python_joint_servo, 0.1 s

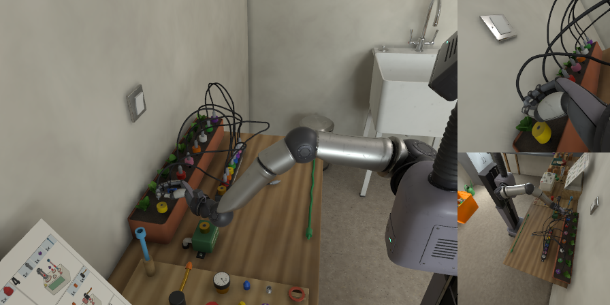R joints 108 -9 11 67 37 62 57, 738 -85 155, 96 27 -1, 27 -96 6, 6, tips 13 28 105, 21 46 106, 4 47 106, -8 35 47. Torso joints 732. Base. Camera 327 625 808, 22 -80 -56, -97 -23 -5
arm.servo_j([1.883, -0.156, 0.191, 1.177, 0.653, 1.087, 0.991])
arm.gripper.move(0.006)
arm.move_thumb(0.013, 0.028, 0.105)
arm.move_index(0.021, 0.046, 0.106)
arm.move_middle(0.004, 0.047, 0.106)
arm.move_ring(-0.008, 0.035, 0.047)
torso.move(0.732)
base.move(0.000, 0.000, 0.000)

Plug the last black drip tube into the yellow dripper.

arm.gripper.move(0.000)
arm.move_thumb(0.015, 0.051, 0.096)
arm.move_index(0.018, 0.035, 0.101)
arm.move_middle(0.004, 0.036, 0.100)
